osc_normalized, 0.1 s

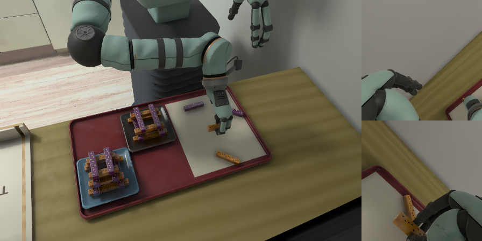R 538 -85 922, 1 0 -100, 98 -19 1, 10, tips 13 28 104, 18 50 105, 3 51 105. L 490 -50 1186, 0 0 -100, -100 0 0, 81, tips 13 10 103, 18 -89 104, 3 -89 105. Camera 858 -378 1497, -53 28 -80, 42 91 5

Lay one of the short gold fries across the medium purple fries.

[-0.079, -0.108, 0.025, -0.002, -0.003, 0.022, 1.00, 0.000, 0.000, 0.000, 0.000, 0.000, 0.000, 0.000, 0.000, 0.000, 0.000, 0.000, 0.000, 0.000, 0.000, 0.000, -1.00, 0.000, 0.000, 0.000, 0.000, 0.000, 0.000, 0.000, 0.000, 0.000]
